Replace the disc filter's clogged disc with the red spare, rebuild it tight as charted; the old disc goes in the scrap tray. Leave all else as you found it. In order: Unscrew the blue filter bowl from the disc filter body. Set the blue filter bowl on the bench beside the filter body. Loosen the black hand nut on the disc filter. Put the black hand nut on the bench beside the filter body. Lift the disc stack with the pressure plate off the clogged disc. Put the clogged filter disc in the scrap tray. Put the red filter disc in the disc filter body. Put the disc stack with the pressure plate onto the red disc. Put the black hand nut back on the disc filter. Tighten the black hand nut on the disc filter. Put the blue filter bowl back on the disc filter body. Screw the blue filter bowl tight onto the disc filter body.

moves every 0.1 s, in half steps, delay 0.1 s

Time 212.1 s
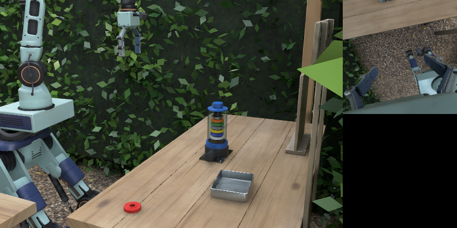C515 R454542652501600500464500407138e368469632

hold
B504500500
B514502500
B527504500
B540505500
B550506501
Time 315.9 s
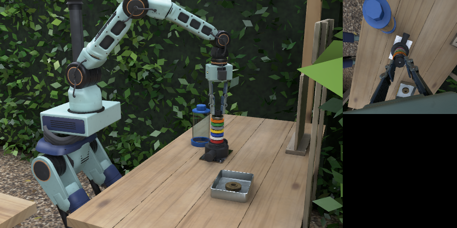C515 R546594612501600501600499508030e467490594

R501506498496616503500
R501506498497618501500
R501506498497618501500
R501506498499616502500
R500506500499618502500
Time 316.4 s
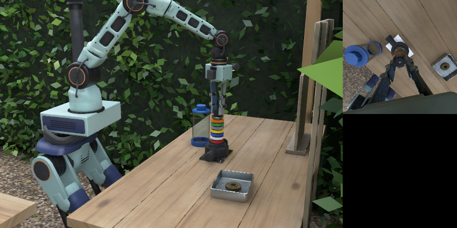C515 R546594613501600500554500416030e467488602

R500506500497618501500
R500506500499616502500e502500522
R500506500499618502500
R500506500499618502500
R500506500499618502500
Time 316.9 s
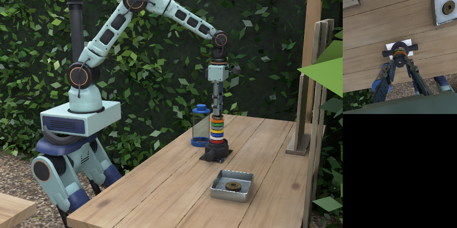C515 R546594613501600500451501413030e466487609

R500506500498616504500
R500506500498618504500
R500506500499616502500
R500504500499616502500
R502504501499616502500
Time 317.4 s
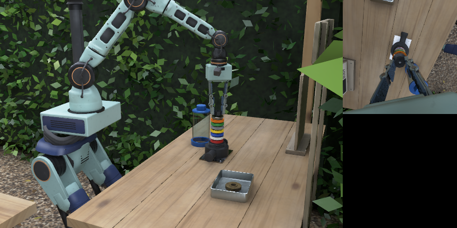C515 R546594613501600501400501503030e466486617

R502504501499616502500
R502504501499618502500
R502504501499616502500
R502504501499618502500
R502504501499610502500
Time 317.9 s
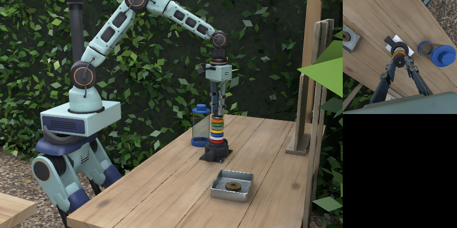C515 R546594613501600500455500589030e467487625

R502504501499568502500
R502504501499526502500
hold
hold
R502504501499500502517
